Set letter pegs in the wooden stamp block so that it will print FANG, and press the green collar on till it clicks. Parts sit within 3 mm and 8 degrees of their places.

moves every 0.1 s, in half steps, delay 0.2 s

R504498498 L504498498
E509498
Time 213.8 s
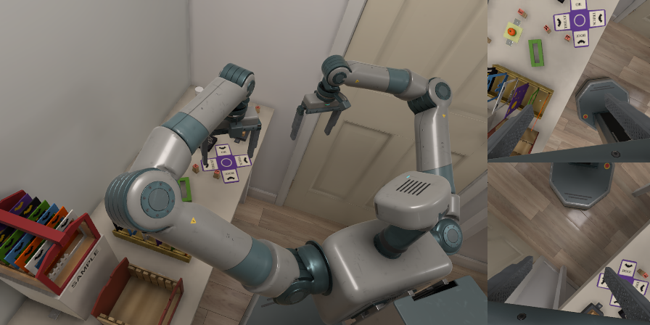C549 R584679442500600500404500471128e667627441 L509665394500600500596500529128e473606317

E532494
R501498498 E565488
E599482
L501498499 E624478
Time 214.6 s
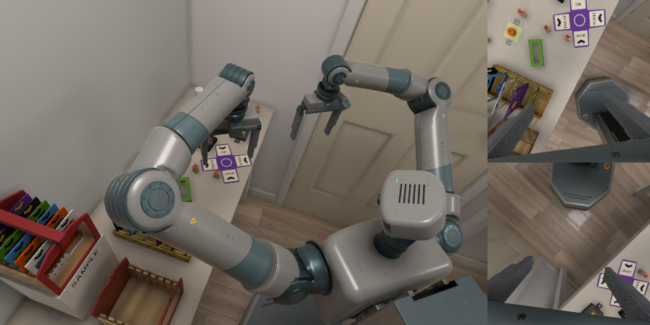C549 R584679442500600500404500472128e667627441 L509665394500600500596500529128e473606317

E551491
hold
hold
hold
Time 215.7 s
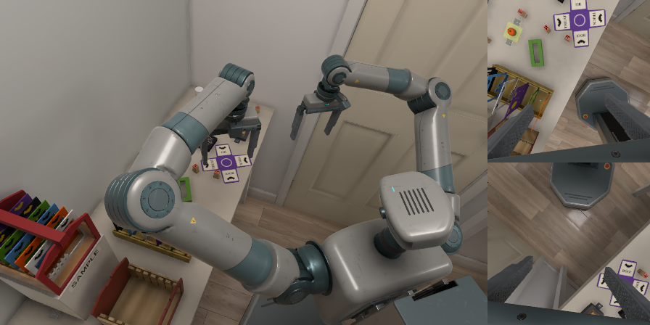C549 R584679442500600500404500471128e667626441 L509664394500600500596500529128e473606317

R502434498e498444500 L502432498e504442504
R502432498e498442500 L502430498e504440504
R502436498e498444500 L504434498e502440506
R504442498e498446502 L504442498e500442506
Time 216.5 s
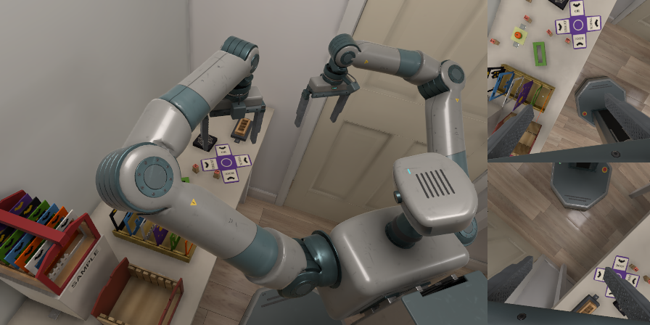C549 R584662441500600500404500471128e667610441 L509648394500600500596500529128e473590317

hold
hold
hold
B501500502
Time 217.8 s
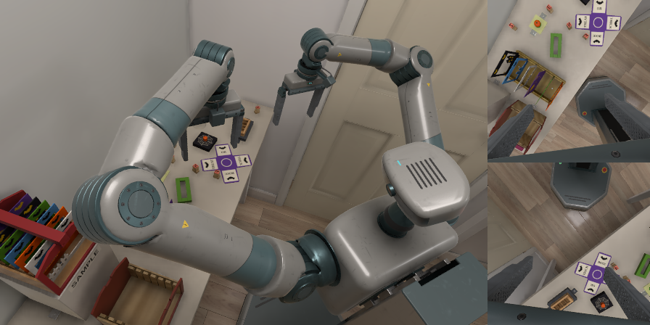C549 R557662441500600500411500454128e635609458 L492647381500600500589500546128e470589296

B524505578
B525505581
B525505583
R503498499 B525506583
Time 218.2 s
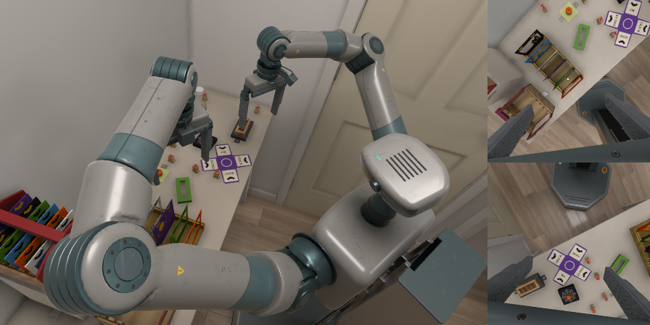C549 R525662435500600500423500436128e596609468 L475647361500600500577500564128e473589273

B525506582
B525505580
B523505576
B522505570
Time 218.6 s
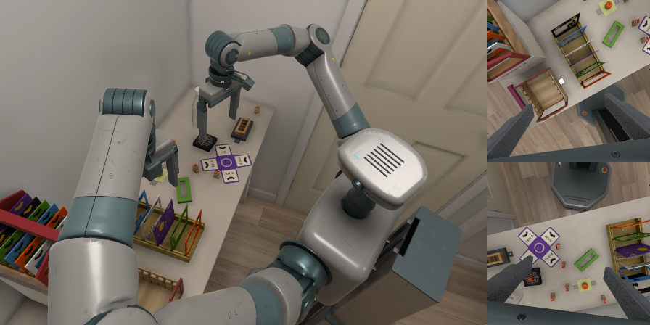C549 R492662419500600500441500419128e554609469 L462647336500600500559500581128e481589250

B520504564
B518503558
B515503550
B512502540
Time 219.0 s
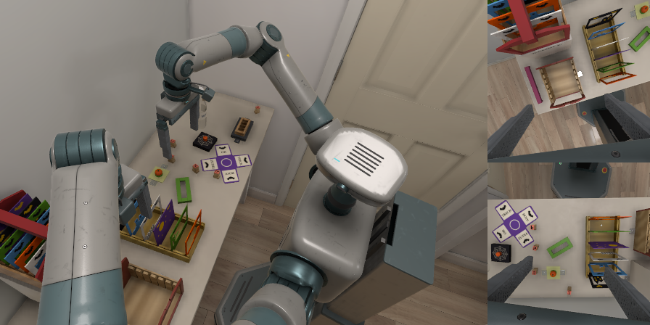C549 R469662400500600500459500409128e521609462 L456647313500600500541500591128e491589233

B509501531
B506501521
B504501511
hold
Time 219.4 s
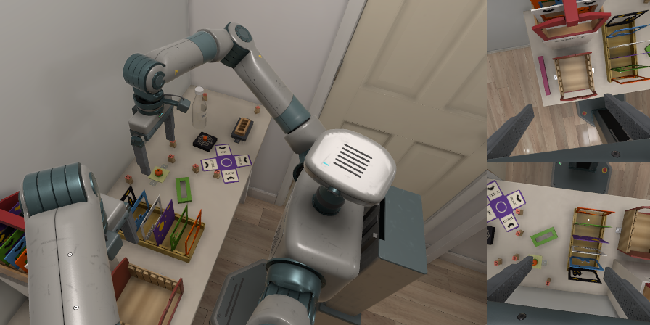C549 R458662388500600500469500405128e505609456 L455647300500600500531500595128e498589226

hold
hold
hold
hold
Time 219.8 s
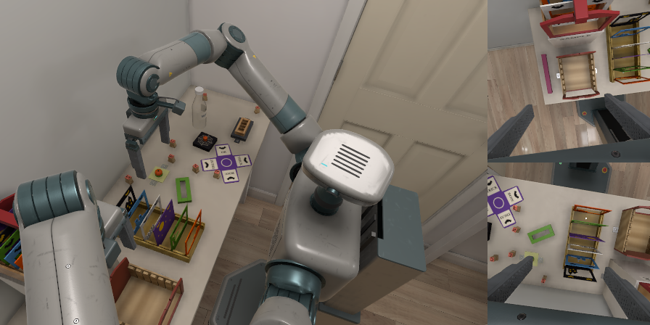C549 R457662387500600500470500405128e504609456 L455647299500600500530500596128e498589226

E498500
E487501
E465503
E436505
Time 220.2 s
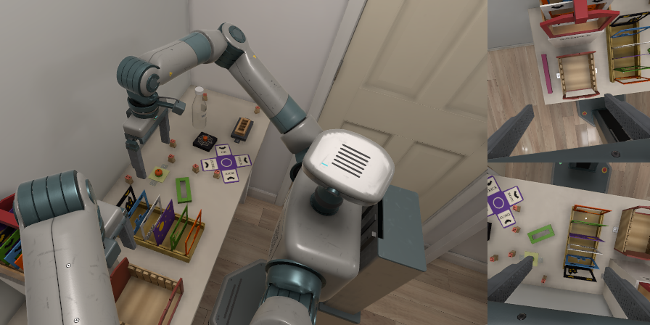C549 R457662387500600500470500405128e504609456 L455647298500600500530500595128e498589226

E407507
E380509
E358511
E341513
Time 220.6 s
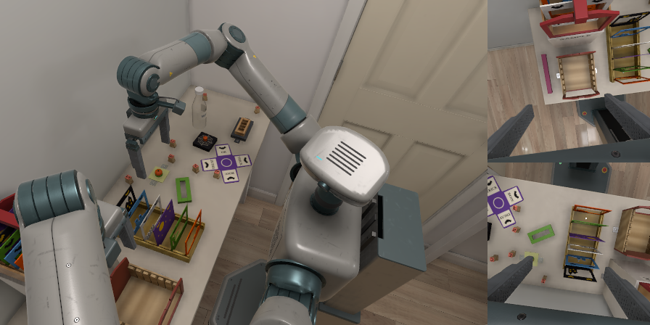C549 R457662387500600500470500405128e504609456 L455647299500600500530500595128e498589226

E330514
E326514
E330514
E339513
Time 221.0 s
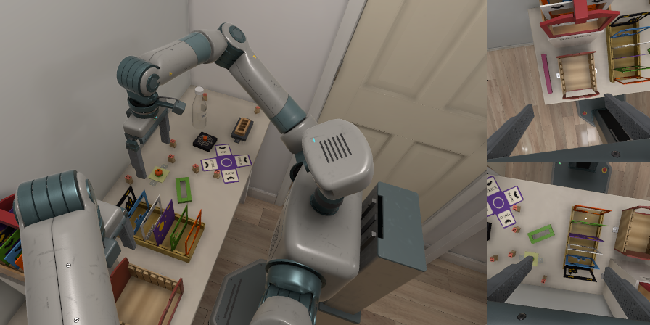C549 R457662387500600500470500405128e504609456 L455647299500600500530500595128e498589226

E355511
E377510
E404508
E434505
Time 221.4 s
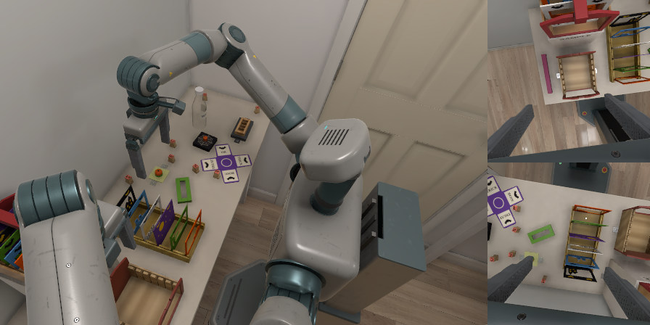C549 R457662387500600500470500405128e504609456 L455647299500600500530500595128e498589226

hold
hold
hold
hold
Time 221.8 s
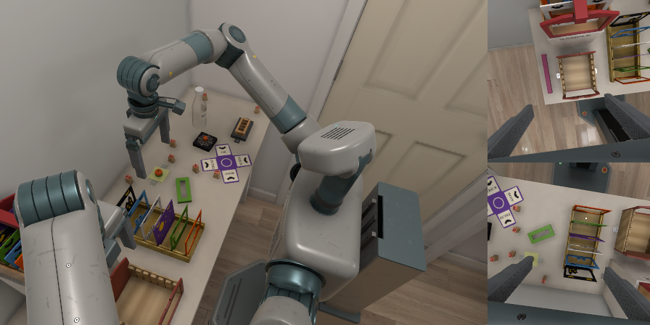C549 R457662387500600500470500405128e504609456 L455647299500600500530500595128e498589226

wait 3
R508508513500512500495
R513520525500524500485
R522538547500544500500
R529554565500562500473
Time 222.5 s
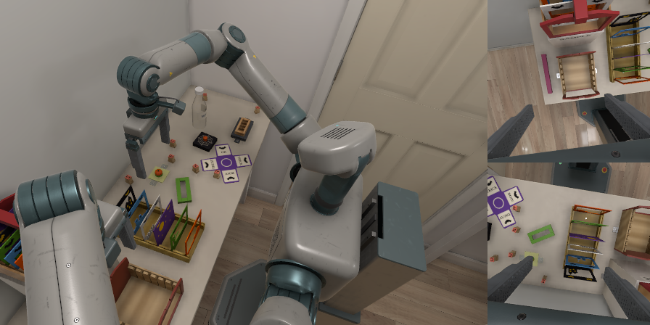C549 R457663388500600500468500405128e505610457 L455647298500600500530500595128e498589226

R534568581500578500500e548518572
R538576589500588500462e556520578
R540582593500594500500e561524579
R541584594500596500488e562528577
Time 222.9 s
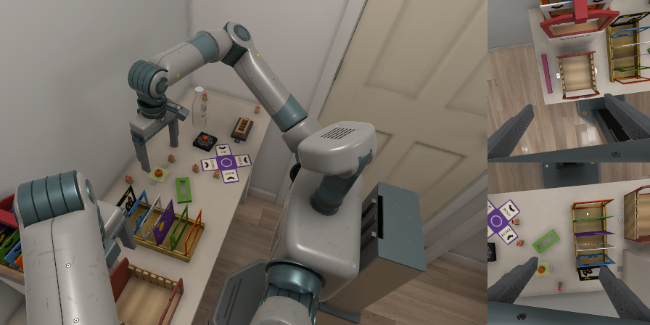C549 R461671397500600500438500421089e512612467 L455647299500600500530500595128e498589226

R543584596500596500500e564530574
R543582596500596500488
R543582596500596500500
R541584594500596500488
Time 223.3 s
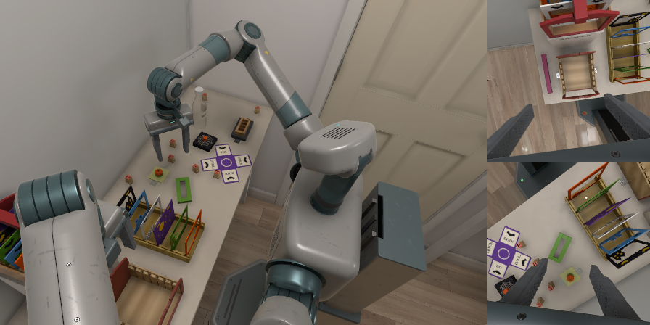C549 R467685412500600500407500462065e522616480 L455647299500600500530500595128e498589226

R541584594500596500500e567540561
R541586594500596500489e566542555
R541598591502594501500e563548553
R539610585502588501496e554556548
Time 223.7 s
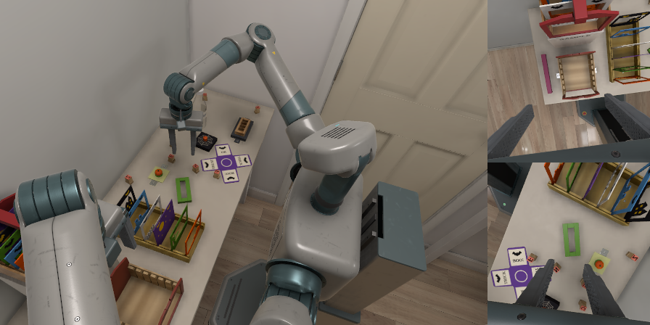C549 R473698427500600500401500514042e533623490 L455647299500600500530500595128e498589226

R532624570500570500500e535564539
R522626550500550500500
R514612528500530500500
R509586512
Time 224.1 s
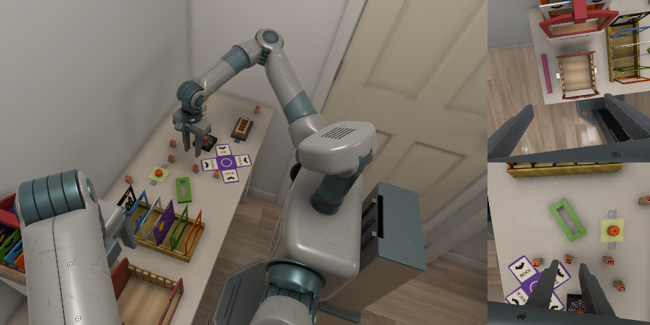C549 R479716440500600500417500556038e540632497 L455647299500600500530500595128e498589226

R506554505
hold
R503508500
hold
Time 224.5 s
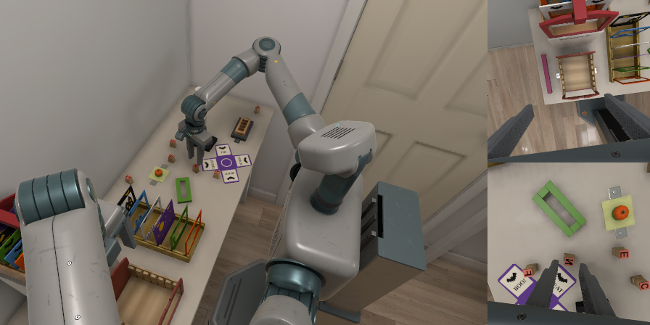C549 R480729443500600500423500563038e539638498 L455647299500600500530500595128e498589226

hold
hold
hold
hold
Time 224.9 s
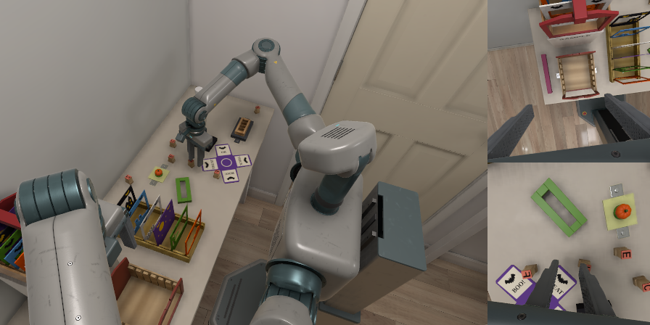C549 R480730443500600500423500563038e539638498 L455647299500600500530500595128e498589226

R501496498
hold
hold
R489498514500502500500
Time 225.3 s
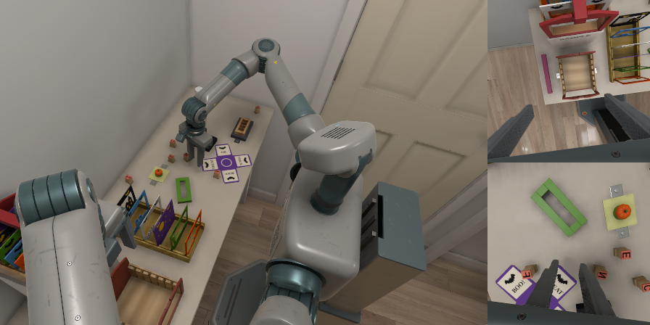C549 R480730443500600500423500563038e539638498 L455647299500600500530500595128e498589226

R475500533500506500500
R454504560500508500500e497506500
R442512576500510500500
R446530572500508500500
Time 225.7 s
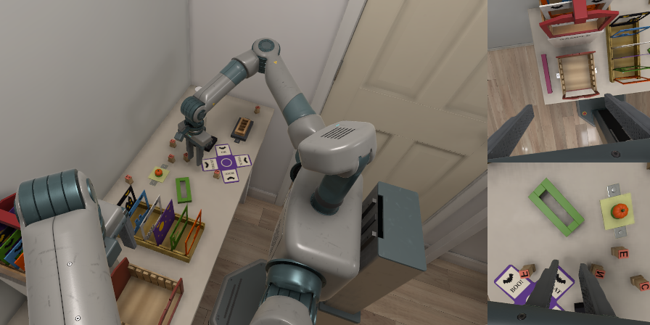C549 R477730445500600500424500565038e539639499 L455647299500600500530500595128e498589226

R459546554502506501500
R477552530502504501500
R490546513
R498528503
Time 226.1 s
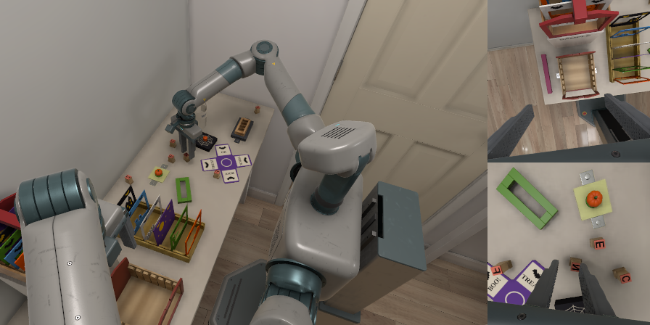C549 R469735456500600500426501568038e538642499 L455647299500600500530500595128e498589226

R500514500
hold
hold
hold
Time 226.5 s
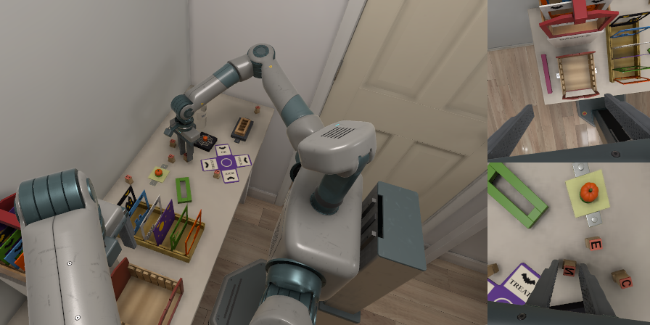C549 R468740457500600500427500568038e537644499 L455647299500600500530500595128e498589226

R503498500500500500463
hold
hold
hold
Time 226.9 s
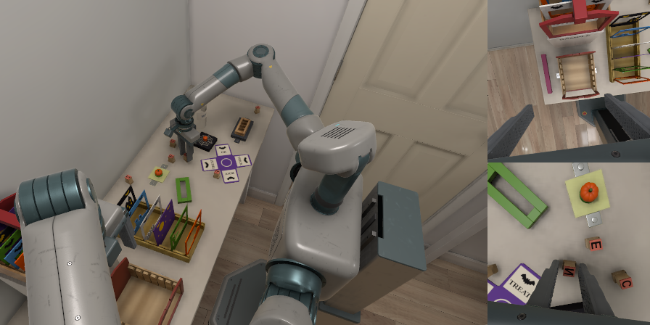C549 R468740457500600500427500568019e537644499 L455647299500600500530500595128e498589226

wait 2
R500476500
R502450501500502500500
R511416508500514500500e524460501
R525398517500530500500
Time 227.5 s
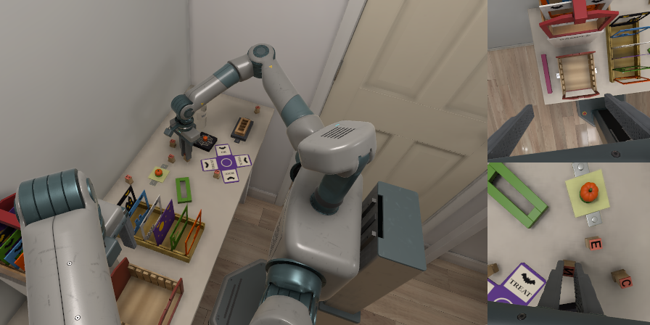C549 R468737457500600500427500568019e537643499 L455647299500600500530500595128e498589226

R544410531500552500500
R559438545500572500500
R570468556501586498500
R574484561501594498500e588504527
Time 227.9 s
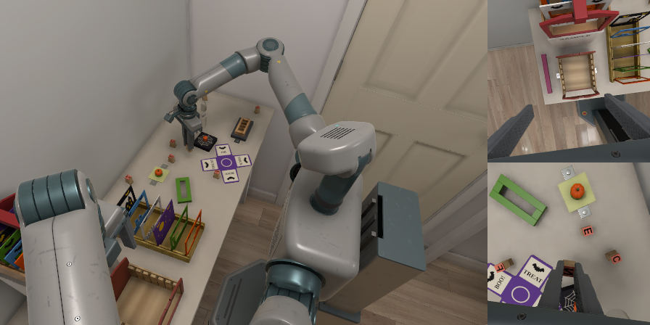C549 R473724461500600500444500583019e546637501 L455647299500600500530500595128e498589226

R575492560501596498500e586514525
R574494559500596500500e591534526
R576496558500596500500
R576498558500596500500
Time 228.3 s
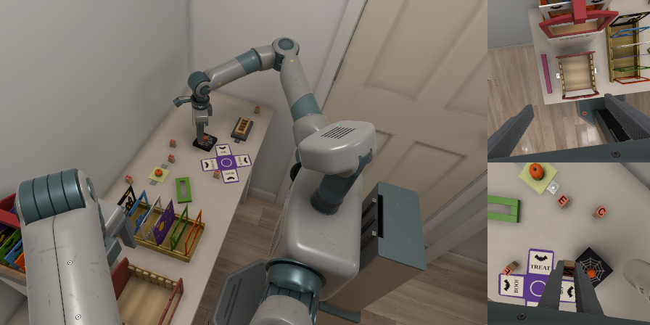C549 R485722470500600500493500600019e561640505 L455647299500600500530500595128e498589226

R577498561501596498500
R575496560501596498500
R575496560501596498500
R576496558500596500500
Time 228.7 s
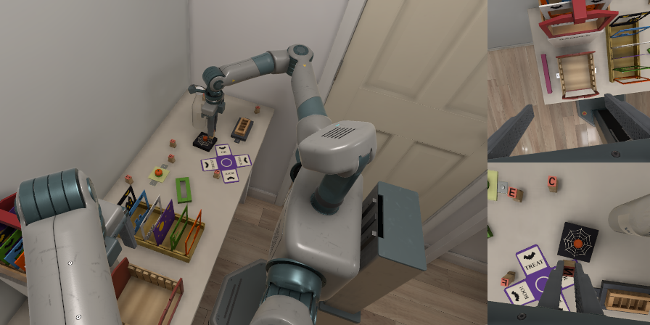C549 R496722480500600500543500590019e576647508 L455647299500600500530500595128e498589226

R576496558500596500500
R576496558500596500500
R575496560501596498500
R574496559501594498500
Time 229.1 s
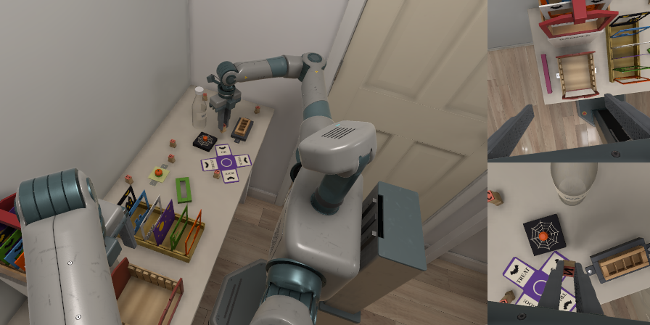C549 R508721490499600499583501556019e591655509 L455647299500600500530500595128e498589226

R574496559501594498500
R575500557501594498500
R572510554501590498500
R564522548501580498500
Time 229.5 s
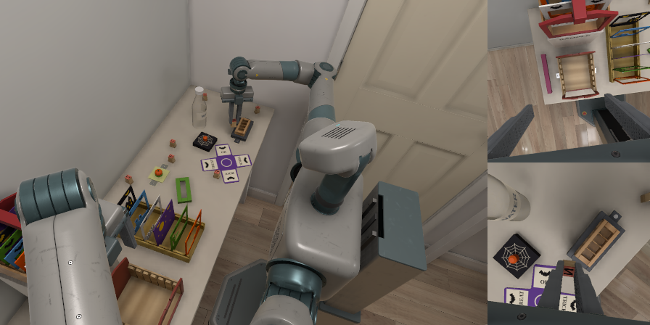C549 R519721499500600500600500508019e604662507 L455647299500600500530500595128e498589226

R546534535500560500500e541536486
R530540520500536500500e528530489
R516532509500518500500
hold
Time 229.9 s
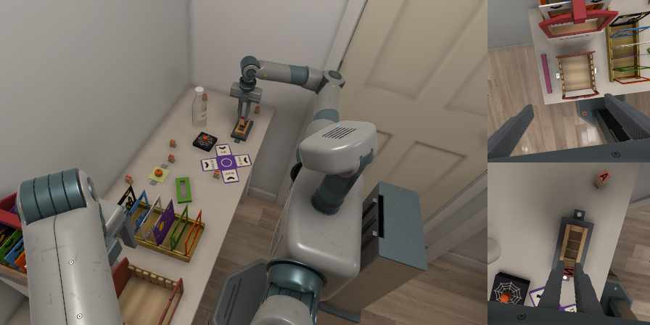C549 R528726506500600499596500471019e612668505 L455647299500600500530500595128e498589226

hold
hold
hold
hold
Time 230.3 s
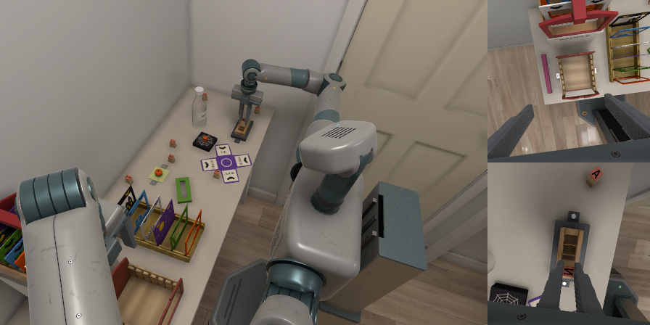C549 R528728506500600500595500468019e613670504 L455647299500600500530500595128e498589226

R502500501
R501502506500498500500
R500506507
R501508506
R500510503
R502512501
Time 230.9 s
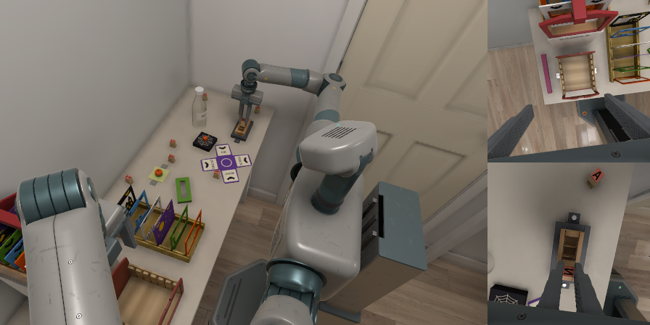C549 R528729507500600499595500469019e613670504 L455647299500600500530500595128e498589226

R501512498
R501514498
R501514498
R501514498
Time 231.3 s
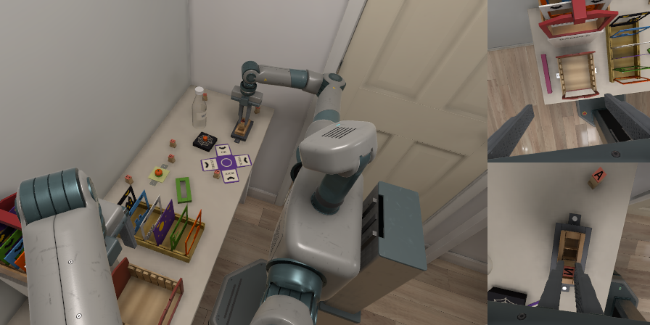C549 R528731508500600499595500469019e613670504 L455647299500600500530500595128e498589226

R502514497
R502512497
R502512497
R501512498
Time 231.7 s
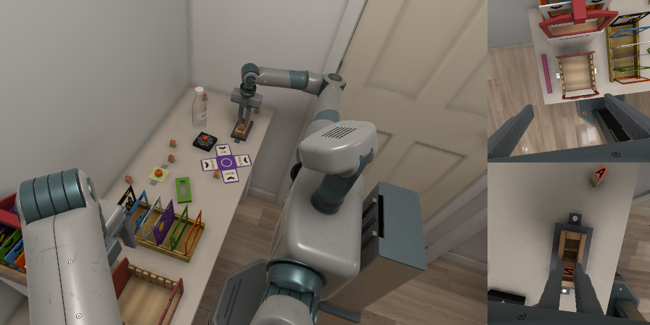C549 R528734508500600499595500469019e613670504 L455647299500600500530500595128e498589226

R501514498
R501498498
hold
hold
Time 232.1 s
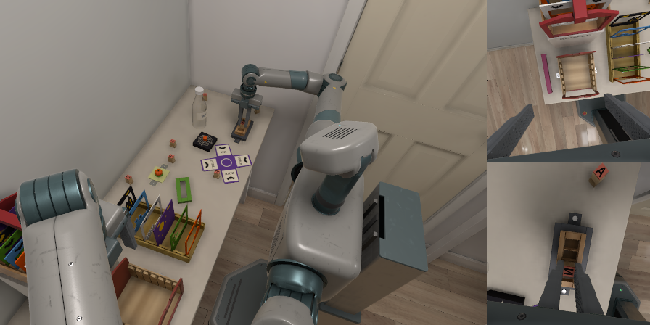C549 R528734508500600500595500469019e613670504 L455647299500600500530500595128e498589226

hold
hold
hold
R501498498500500500513
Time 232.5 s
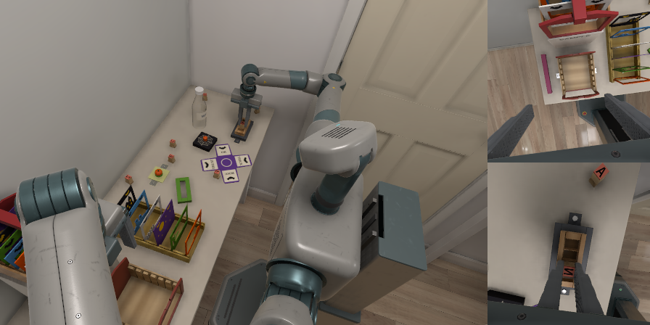C549 R528734508500600500595500469019e613670504 L455647299500600500530500595128e498589226

hold
R500498497
hold
R500492497
R501474498
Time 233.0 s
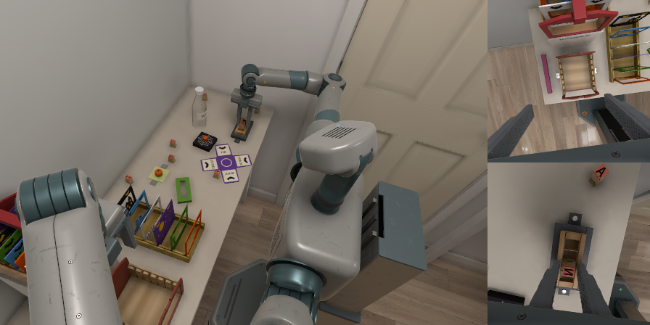C549 R528734508500600499595500469032e613670504 L455647299500600500530500595128e498589226

R506454505503494500500
R517430523503480500500
R535424547507462498503
R555440577511440498500
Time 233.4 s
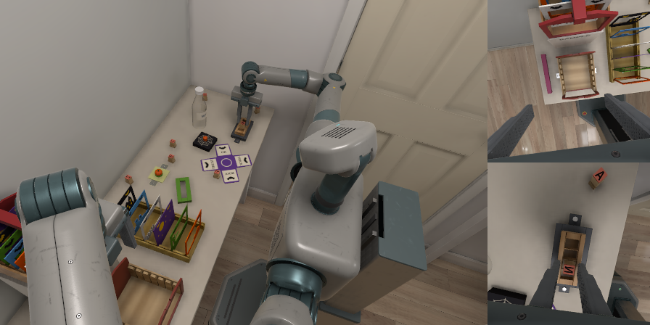C549 R529729509500600500596500472032e613669504 L455647299500600500530500595128e498589226

R569464600516424499500e546540480
R578488615517412501500
R578504619516410502500
R573520616516414502500
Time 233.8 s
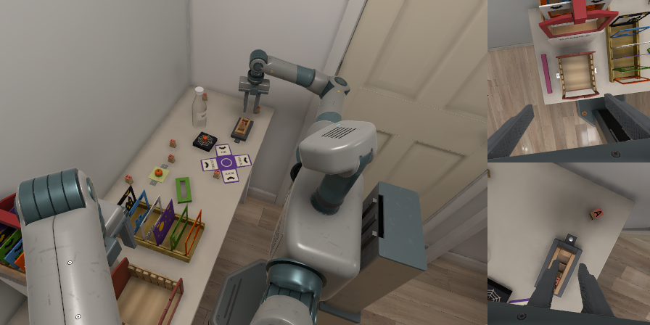C549 R538721523499600506600501508035e619674501 L455647299500600500530500595128e498589226

R561534602515424504503e546540472
R541544574512446501500e534534478
R523546545509468502500e521522486
R510532523
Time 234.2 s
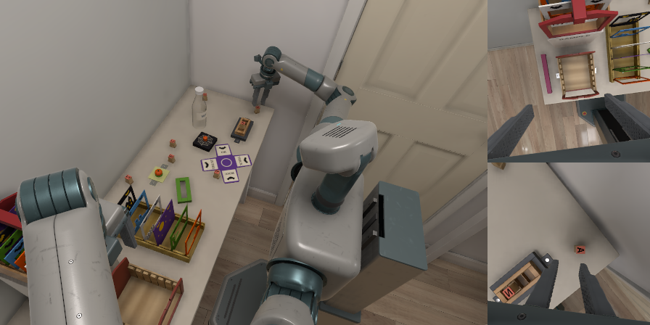C549 R548726539493599511587501548038e627681497 L455647299500600500530500596128e498589226

R504518508503494500500
R502504501
hold
hold
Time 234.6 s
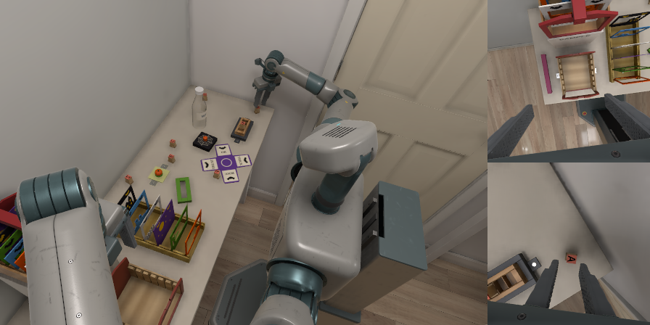C549 R549730542492599513584500554038e628682496 L455647299500600500530500595128e498589226

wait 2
R502522504505500504500
R503544510510502507500
R502558511e518520486
R500552510e509518492
R498534506503500502500e502510497
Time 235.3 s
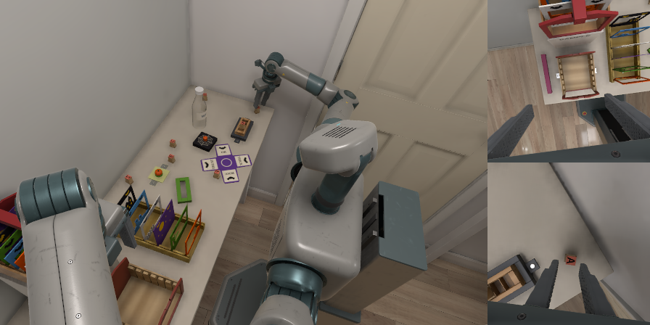C549 R549735543490598516584500554038e630683495 L455647299500600500530500595128e498589226

hold
R500506500
hold
hold
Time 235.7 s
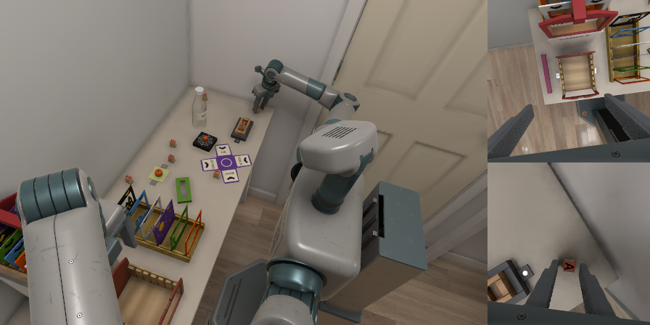C549 R549740545489598517584500554038e631685494 L455647299500600500530500595128e498589226

R501498498500500500463
hold
hold
hold
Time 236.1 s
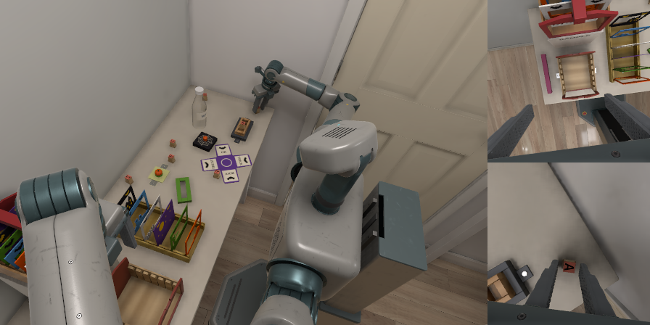C549 R549741545489598517584500554021e631685494 L455647299500600500530500595128e498589226

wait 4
R502496497
hold
hold
hold
R503474492
R505448486500498500500
R505414476500486500500e499496502
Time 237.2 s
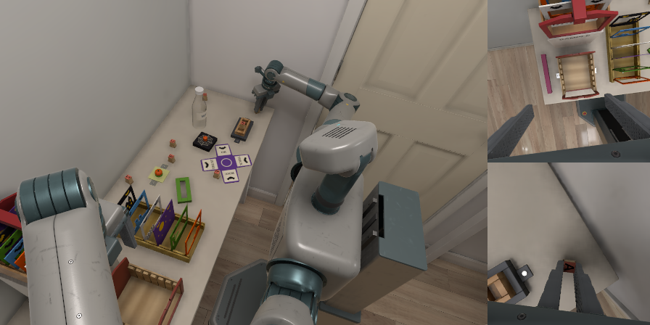C549 R549741545489598517584500554019e631685494 L455647299500600500530500595128e498589226

R503396467500472500500e498494503
R491406458500448500500e495496504
R481434455500426500500e494492505
R472464454500412500500e494492505
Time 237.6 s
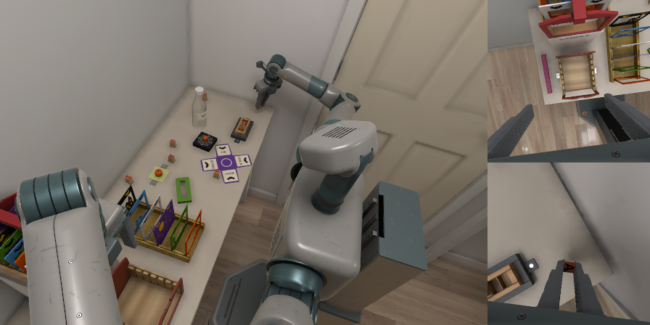C549 R549728541487598517579500561019e631684494 L455647299500600500530500595128e498589226

R468482456500404500500e490492507
R468490456500402500500e488488509
R468492456500402500500e484488511
R470494454500402500500e484488511
